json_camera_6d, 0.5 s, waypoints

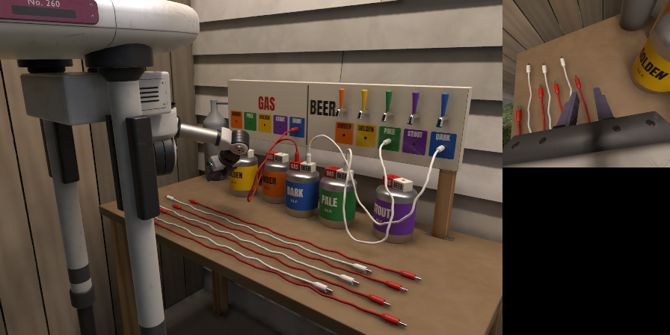R -142 35 1430, -46 53 71, 77 -17 62, 28. Base. Camera 539, -1 -96 -27
{"arm": {"position": [-0.142, 0.035, 1.430], "rotation": [-0.451, -0.830, 0.328, 0.766, -0.172, 0.619], "gripper": 0.028}, "base": [0.000, 0.000, 0.000]}

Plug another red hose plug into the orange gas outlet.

{"arm": {"position": [-0.187, 0.113, 1.462], "rotation": [-0.427, -0.896, 0.125, 0.654, -0.211, 0.726], "gripper": 0.028}, "base": [0.000, 0.000, 0.000]}
